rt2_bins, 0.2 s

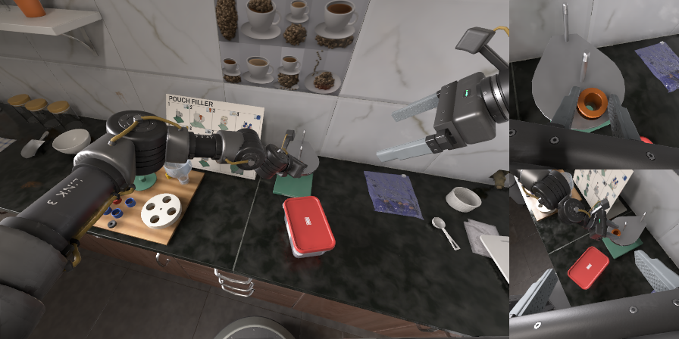R 427 -261 466, 41 49 -77, 83 -55 9, 110. L 628 -162 173, 55 -56 -63, -71 -70 0, 41. Base. Camera 129 -2 709, 66 -1 -75, -1 -100 0

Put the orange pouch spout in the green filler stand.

0 128 128 128 128 128 128 0 128 128 126 128 128 128 183 128 128 128
